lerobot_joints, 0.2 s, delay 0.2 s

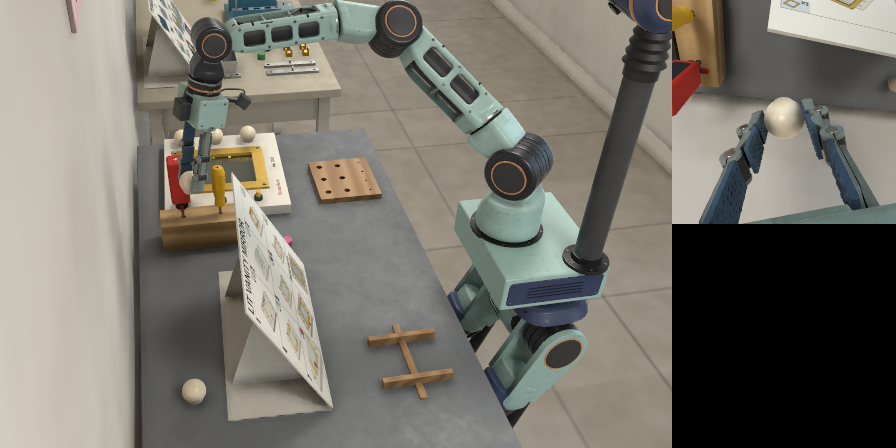R joints 45 50 61 64 -38 75 -17, 660 -142 281, 20 9 -98, -40 92 0, 41. Torso joints 374. Base. Camera 674 1152 1109, -19 -78 -59, -98 21 3
{"j1.pos": 45.5, "j2.pos": 49.8, "j3.pos": 60.8, "j4.pos": 64.3, "j5.pos": -38.3, "j6.pos": 74.5, "j7.pos": -17.4, "grip.pos": 30, "t1.pos": 373.9, "forward.pos": 0.0, "left.pos": 0.0, "turn_left.pos": 0.0}

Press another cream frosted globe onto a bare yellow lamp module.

{"j1.pos": 53.5, "j2.pos": 50.9, "j3.pos": 60.3, "j4.pos": 62.1, "j5.pos": -37.8, "j6.pos": 76.0, "j7.pos": -22.7, "grip.pos": 23, "t1.pos": 373.5, "forward.pos": 0.0, "left.pos": 0.0, "turn_left.pos": 0.0}
